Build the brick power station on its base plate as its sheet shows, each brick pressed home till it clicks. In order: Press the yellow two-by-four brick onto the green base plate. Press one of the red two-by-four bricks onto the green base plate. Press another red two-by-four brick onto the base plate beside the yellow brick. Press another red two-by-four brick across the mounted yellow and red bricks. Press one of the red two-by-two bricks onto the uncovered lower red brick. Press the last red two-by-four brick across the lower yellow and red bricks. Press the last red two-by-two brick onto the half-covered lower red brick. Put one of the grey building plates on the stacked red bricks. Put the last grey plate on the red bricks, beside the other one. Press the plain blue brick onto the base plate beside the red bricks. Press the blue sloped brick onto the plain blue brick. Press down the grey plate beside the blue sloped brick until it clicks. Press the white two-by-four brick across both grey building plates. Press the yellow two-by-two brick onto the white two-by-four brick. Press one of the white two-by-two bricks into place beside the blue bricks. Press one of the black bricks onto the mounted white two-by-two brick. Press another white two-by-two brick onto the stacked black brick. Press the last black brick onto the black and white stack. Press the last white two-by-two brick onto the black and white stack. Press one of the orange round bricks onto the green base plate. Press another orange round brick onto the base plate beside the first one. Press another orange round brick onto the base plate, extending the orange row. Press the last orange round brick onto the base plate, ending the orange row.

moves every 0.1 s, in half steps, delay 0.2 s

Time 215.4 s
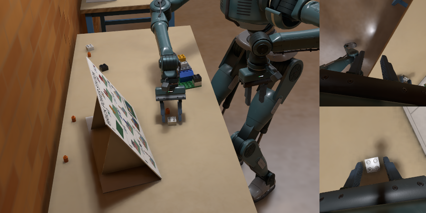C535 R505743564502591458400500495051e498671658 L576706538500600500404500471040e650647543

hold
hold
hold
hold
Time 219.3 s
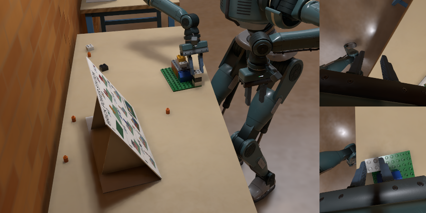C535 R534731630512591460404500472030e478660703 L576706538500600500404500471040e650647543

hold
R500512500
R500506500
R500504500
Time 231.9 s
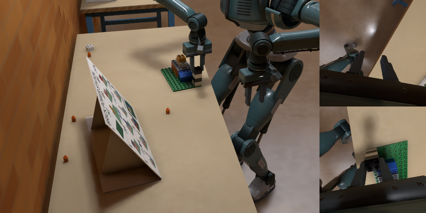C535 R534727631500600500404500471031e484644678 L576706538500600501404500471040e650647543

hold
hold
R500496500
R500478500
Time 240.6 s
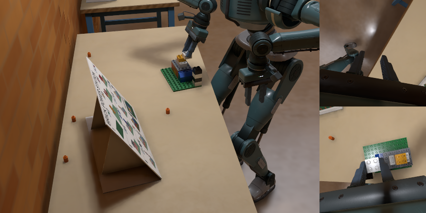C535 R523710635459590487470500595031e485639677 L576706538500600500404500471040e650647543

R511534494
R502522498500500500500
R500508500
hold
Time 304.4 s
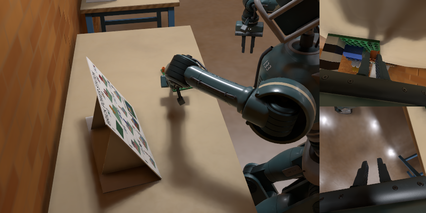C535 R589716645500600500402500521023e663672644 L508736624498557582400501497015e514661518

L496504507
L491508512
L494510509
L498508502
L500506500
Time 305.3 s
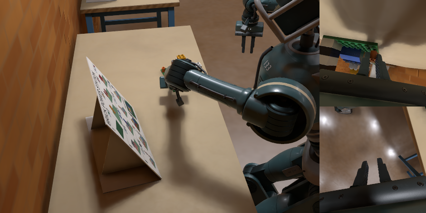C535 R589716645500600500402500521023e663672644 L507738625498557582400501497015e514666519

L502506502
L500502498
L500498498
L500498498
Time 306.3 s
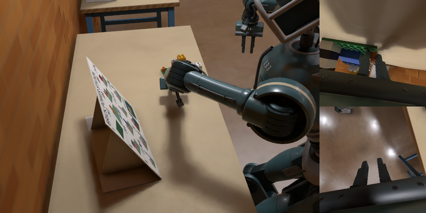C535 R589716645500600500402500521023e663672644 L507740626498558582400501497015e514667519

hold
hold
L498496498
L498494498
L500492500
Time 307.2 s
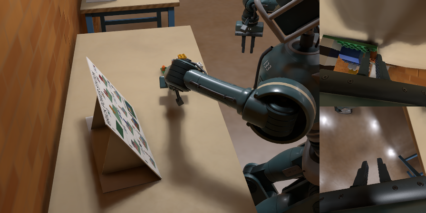C535 R589716645500600500402500521023e663672644 L507738625498557582400501497015e514665519

L500502500500500500507
L500506500
L502510500
L502510502
L502508502
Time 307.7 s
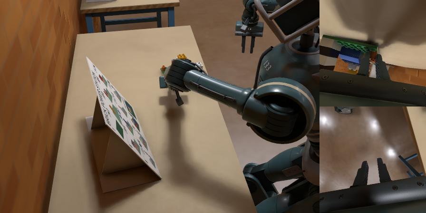C535 R589716645500600500402500521023e663672644 L507738625498558582400501497015e514666519

L500506502502500500500
L500506500508500500500
L500506500510500500500
L500506502494500499500
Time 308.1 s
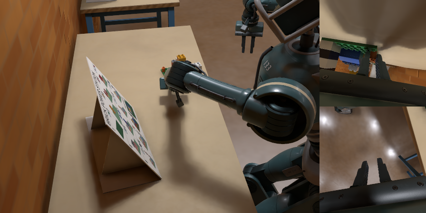C535 R589716645500600500402500521023e663672644 L507740626498557582400500497015e514667519

L499506504478500499500
L500506502488500500500
L500504498504500501500
L501500496508500500500
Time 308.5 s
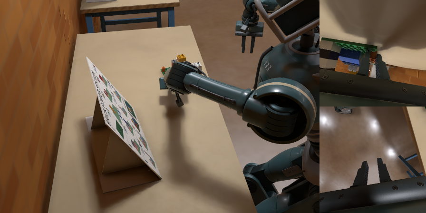C535 R589716645500600500402500521023e663672644 L507740626498560580400500497015e515667520

L501498496
L501496496
hold
hold
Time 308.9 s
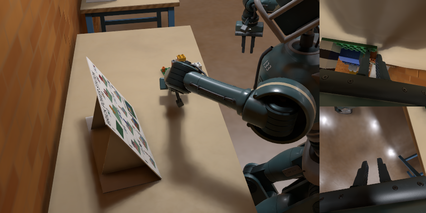C535 R589716645500600500402500521023e663672644 L507740626498557582400501497015e514667519

hold
L500500500500500500510
L500500500500500500508
hold
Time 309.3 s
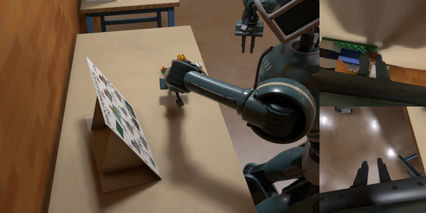C535 R589716645500600500402500521023e663672644 L507739625498557582400501497015e514667519

L500500500
L500488500
L500466500
L495446493498500502500
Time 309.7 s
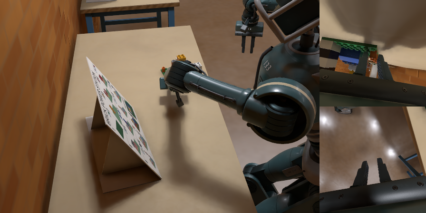C535 R589716645500600500402500521023e663672644 L507739625498557582400501497023e514667519

L490434481494500501500
L485426466488500500540
L477418452484500499540
L471416441482500498540
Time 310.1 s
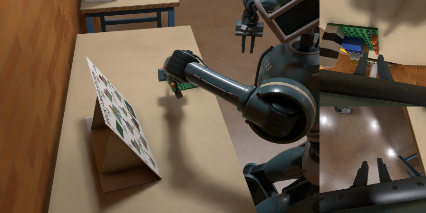C535 R589716645500600500402500521023e663672644 L506727623498560580400500497023e514657517

L469422434480500500540
L467424432480500500537
L467422432478500499500
L467424432476502499500
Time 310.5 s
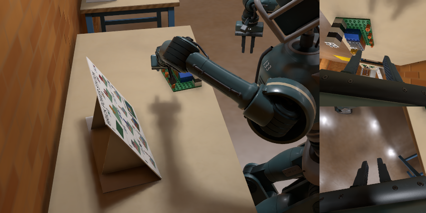C535 R589716645500600500402500521023e663672644 L500709610498570571400500497056e513641506

L467424430476502499500
L468426428476500499500
L468428428478500499500
L470434426478500499500
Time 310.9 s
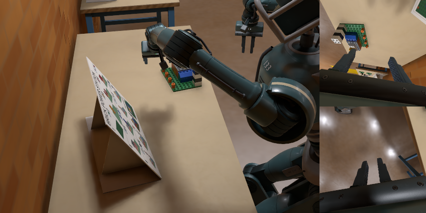C535 R589716645500600500402500521023e663672644 L493693595498581559400500497080e514631494

L475440423478500499500
L480446420478500499500
L484452417478500498500e517472469
L487460414478500498500e516474464
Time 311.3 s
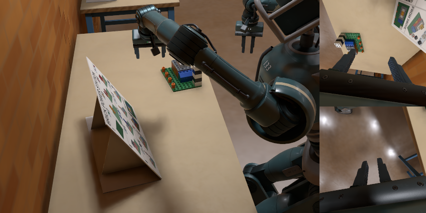C535 R589716645500600500402500521023e663672644 L488678578498589545400500497080e516624486

L491466406478500499500e506488452
L494474399478500499500e503492444
L499480398478500499500e508492442
L503488396478500499500e505500438
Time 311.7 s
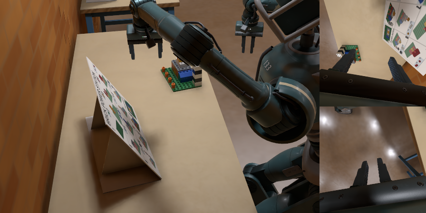C535 R589716645500600500402500521023e663672644 L486671562499595532400500497080e519619477

L508496393480500500500
L510502392480500500500e505508427
L515506389480500500500e503516427
L514510395480500498500
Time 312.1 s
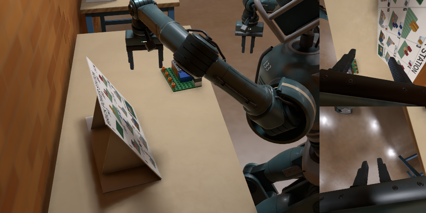C535 R589716645500600500402500521023e663672644 L487668536499599516400500497080e520619463

L513512407484500499500e505522438
L512510423486500499500e501526445
L508508440490500498500e504520460
L505504464494500499500
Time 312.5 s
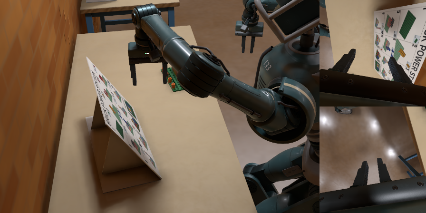C535 R589716645500600500402500521023e663672644 L490670515499600504400500497080e522622448

L501502484
hold
hold
hold
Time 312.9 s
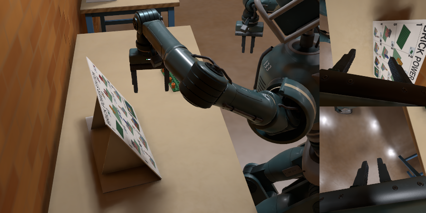C535 R589716645500600500402500521023e663672644 L491671508500600500400500497080e523625441

hold
hold
hold
hold
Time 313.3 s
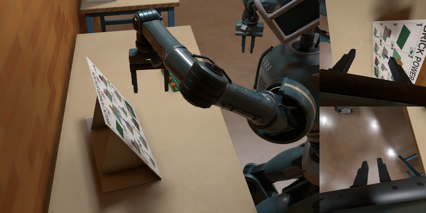C535 R589716645500600500402500521023e663672644 L491671508500600500400500497080e522625441

hold
hold
hold
hold
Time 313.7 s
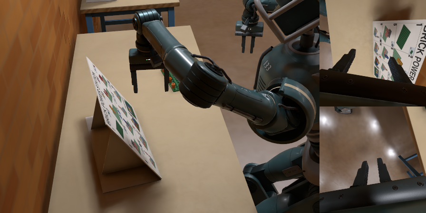C535 R589716645500600500402500521023e663672644 L491671508500600500400500497080e522625442

done
